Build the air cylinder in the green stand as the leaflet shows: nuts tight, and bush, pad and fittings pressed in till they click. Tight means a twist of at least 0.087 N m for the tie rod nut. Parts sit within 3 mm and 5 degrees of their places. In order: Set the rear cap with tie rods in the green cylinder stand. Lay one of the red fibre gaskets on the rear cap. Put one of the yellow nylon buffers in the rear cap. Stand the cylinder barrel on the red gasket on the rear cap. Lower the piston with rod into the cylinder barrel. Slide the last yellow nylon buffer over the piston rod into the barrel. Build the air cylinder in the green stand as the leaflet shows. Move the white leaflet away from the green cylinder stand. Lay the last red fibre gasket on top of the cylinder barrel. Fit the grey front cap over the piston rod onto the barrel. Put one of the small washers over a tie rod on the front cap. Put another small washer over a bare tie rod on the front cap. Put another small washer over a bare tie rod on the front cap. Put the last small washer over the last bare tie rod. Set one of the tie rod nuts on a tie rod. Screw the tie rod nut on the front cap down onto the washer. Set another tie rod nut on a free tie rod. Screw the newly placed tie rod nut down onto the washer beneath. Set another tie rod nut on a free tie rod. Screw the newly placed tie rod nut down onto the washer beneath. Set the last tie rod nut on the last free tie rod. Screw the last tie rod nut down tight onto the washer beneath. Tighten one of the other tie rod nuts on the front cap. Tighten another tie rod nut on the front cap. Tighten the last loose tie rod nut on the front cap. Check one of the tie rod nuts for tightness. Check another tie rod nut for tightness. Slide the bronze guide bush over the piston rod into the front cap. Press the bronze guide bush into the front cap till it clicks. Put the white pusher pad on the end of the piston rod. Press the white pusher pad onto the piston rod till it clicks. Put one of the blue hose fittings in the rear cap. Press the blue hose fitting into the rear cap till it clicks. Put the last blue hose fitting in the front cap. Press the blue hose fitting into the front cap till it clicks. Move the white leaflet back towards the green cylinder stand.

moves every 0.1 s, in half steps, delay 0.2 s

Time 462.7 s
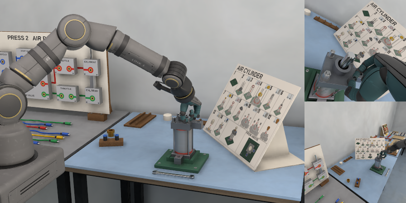C516 R525616595489598514582501557000t516529590i515547592m506537556e443537557

R497494503499626497500i506477479m500501498e403586645
R497496503500614496500
R497498503500592496500
R497500501500564496500
R499502502499536497500
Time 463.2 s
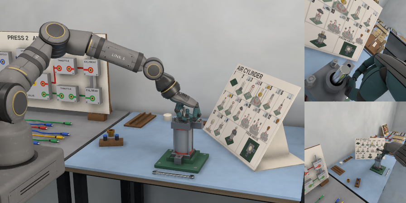C516 R525616594502599517597502476001t516529591i515547592m506538553e423545582

hold
R501500503
hold
hold
R501500503499496502500t502520486i505480483
R500498504499486502500t501508496i502491495
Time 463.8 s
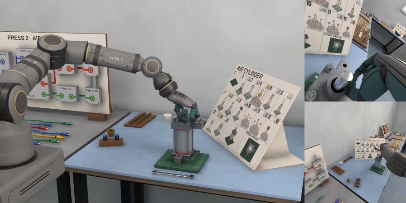C516 R524616594509598515586499449001t516529591i515547592m506538553e420555589

R504492506499460502500t500499500i500501500
R506490507501428503500
R507490505501400503500t499498500i499502500e556388400
R506492501502382501500t500497500i499502500e581394367
R505496498501372498500t500495499i499506499m500500501
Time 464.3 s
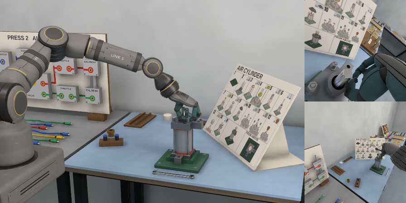C516 R525615595503599516597501474003t516528591i515549593m506538553e422548585

R503500497502364496500t499495499i499505499m500499504
R503502499503362497500i500503499m500498506
R499504502503364499500t499501500m500499506
R499504502502382501500m500500505
R498504504501404503500m500500504
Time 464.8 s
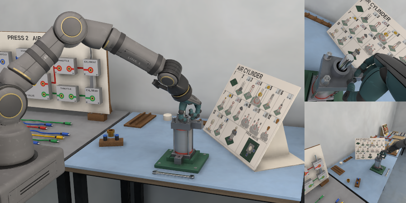C516 R525616595489599512577500564010t515523590i515554592m506536557e440535559

R499504502501440503500
R497504501501470503500
hold
hold
R500500500
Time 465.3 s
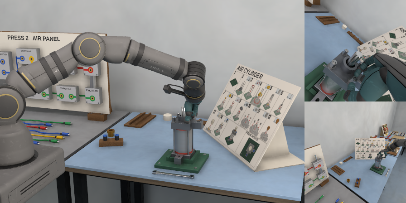C516 R525616595484599505532500595008t515525590i515554592m506536562e453548553

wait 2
R500500500500498500500t500501500i500498500
R499500502500496500500t500504500i500495500
R499500502500494500500
R499498502500494500500i501495500
Rt500498500i501495500
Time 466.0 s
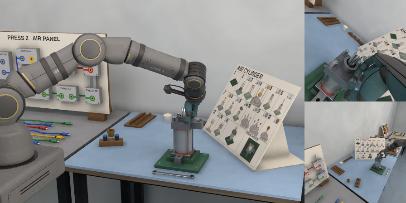C516 R525616595483598505531500595006t515526590i515552592m506536562e453549552

R500498500500500500500i500499500
R499500497500510500500t501509495i502491494m500500499
R500500496500526500500t502519489i504483487m500500497
R500498496500562500500t503522487i505481484
R500496496500596500500t503522485i504479482m500500497e434422528
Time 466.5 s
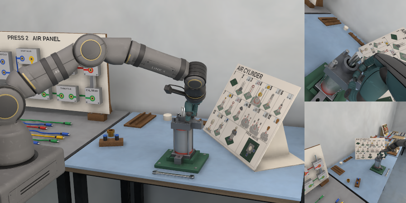C516 R525616595483598505531500595002t515528590i516547591m506536562e454549552

R499492497498622499500t503523484i505479481m500500497
R500488500498634499500t502524483i506476481
R498488504498636499500i506476480m500500497
R498488504500634500500t502524482
R496492505501626498500
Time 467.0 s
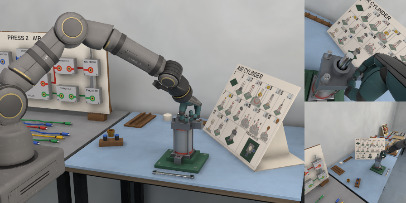C516 R525616594491599514588501547000t516529591i515547592m506536557e441535558

R496496505499620497500t502525480i506477478m500500498
R496498505498600495500
R497500503498576495500
R497502501499544497500m500501499
R499502502500522500500
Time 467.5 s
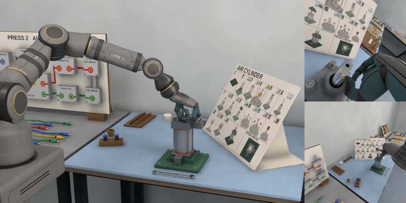C516 R525616594505599517595501468000t516529591i515547592m506536554e422547584

hold
hold
hold
R500500504500496500500t501516489i504484488
R500498504499486502500t500503499i501497499e500492496
R503492508499458502500t500499500i500501500
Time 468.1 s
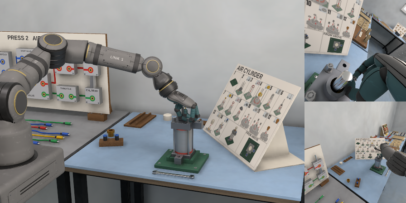C516 R524616594509598515586500449000t516529591i515547592m506537553e420554588

R505490509499428502500t500498500i500502500
R507490505501400503500t500497500i499502500
R506494501501384503500i500502499
R505496498500372500500t499496500i499506499m500499503
R503498497502364496500t499498499i500505499m500500505e597474370
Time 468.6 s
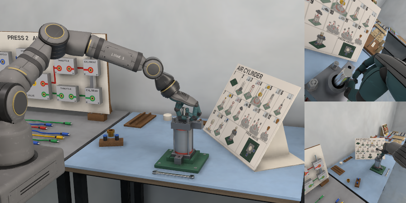C516 R525615595502599517598501482003t516527591i515549593m506537553e424543580

R501500498503360497500m500499506
R499504502504364500500t499501500i500501500m499500505
R498506504504382502500m499500504
R498506504502404501500
R497504501501440503500m500500502
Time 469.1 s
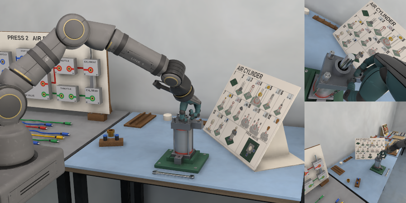C516 R525615595489599512576501564008t515524590i515554592m506536559e444537556

Ri500499500
hold
R499500502500498500500
hold
hold
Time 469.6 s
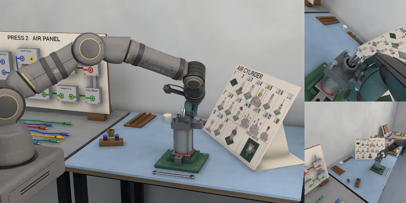C516 R524616595483598505532500595007t515525591i515554592m505536562e453548552

R500500500500498500500t500501500i500497500
R500500500500496500500t500504500i501495500
R500500500500494500500i501495500
R500500500500494500500i501494500
Rt500498500i500495500
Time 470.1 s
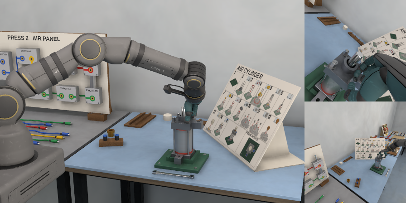C516 R525616595484599505531500595005t515526591i515551592m505536562e453549552

R499500502500500500500t500504497i500495497
R498500499500512500500t502514491i503487490m500500498
R499500497500528500500t503520488i504484487m500500497
R500496496500562500500t502514492i503487491
R500494496500594500500t501515492i503486491m500500497
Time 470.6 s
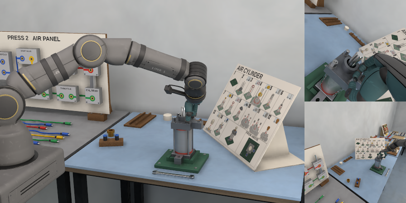C516 R525616595483599505529500596002t514527590i515547592m505536562e454549552

R499490497500622500500t501516491i504484490m500500497
R500488500498634499500t501519489i504482487e410440563
R499488502497636501500t502521486i505480484m500500497e404474596
R498488504500632500500t503524482i506478480e401518629
R497492503501626498500t503525481i506477478m500500498
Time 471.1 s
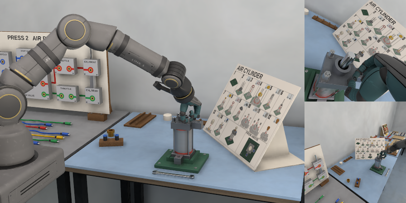C516 R525616594490598514583501556000t516529591i515547592m505537557e441535557

R497496503500620496500m500500498
R497498503498600495500
R498500504497576497500
R498500504499546497500m500501499
R499500502
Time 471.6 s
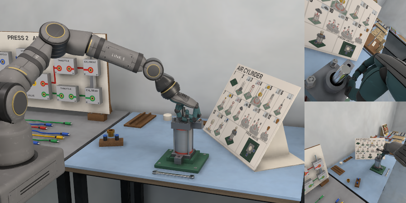C516 R525616594505598517595501468000t516529591i515547592m505537554e422547584

hold
hold
R500498504499496502500t501522485i505479482
R500496504499486502500t500510495i502490494
R504492506499460502500t500499500i500500501
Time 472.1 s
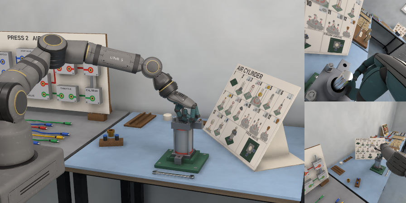C516 R524616594509598515586500449000t516529591i515547593m505537553e420554588

R504490506499428502500i500501500
R505490504499400502500t500498500i500502500
R506494501500382500500t501498500i500502499
R505496498500372500500t500495500i499505499e597430350
R503498497503364499500t499495499i499505499m500499504
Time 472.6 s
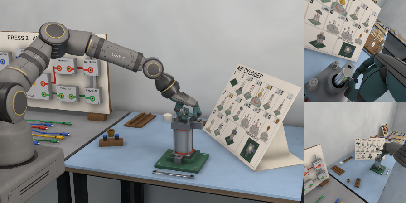C516 R525616595502599517598501482003t516528591i515549593m505538553e424542580

R503500499503362499500m500500505
R499504502504364500500t499500500m500500506
R499506502504382500500t499502500m500500505
R498506504502404501500m500500504
R497504501501440503500i500499500
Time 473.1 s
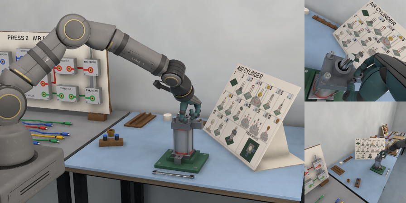C516 R525616595488599511570501571010t515523590i515554592m505537558e445537555

R497502501499470502500
Rm500500501
hold
hold
R500502500500498500500t500504500i501494500
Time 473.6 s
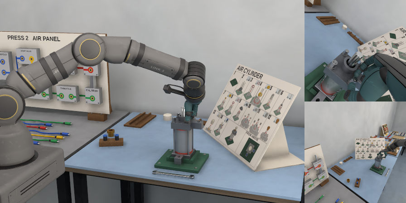C516 R525616595484599505532500595008t515525590i515554592m505537562e453548551

R499502502500496500500
R499502502500494500500
R499500502500494500500t500498500i501494499
Rt501507495i502491494m500500499
R500500500500500500500t503517489i504483487m500500497
R499500497500510500500t504525483i505479480
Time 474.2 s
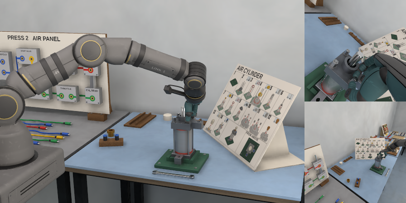C516 R525616595484599505530500595003t514528591i515549592m505537562e454549551

R497498497500526500500i505479481m500500497
R497496497500562500500t503525483i506477481m500500497e458438517
R499494497500596500500i506477480
R501492498500624500500m500500497
R500490500500634500500t502525481
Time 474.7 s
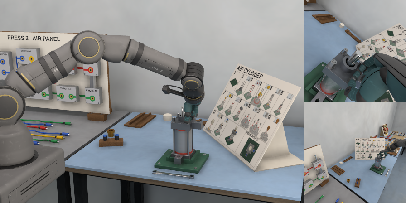C516 R525617595484599507542500591000t517529590i515547592m505537558e451545552

R499488502499636502500
R498488504500632500500i506477479m500500498
R496492505499628497500
R495496502500622496500e407606651
R496498505498602495500m500501498
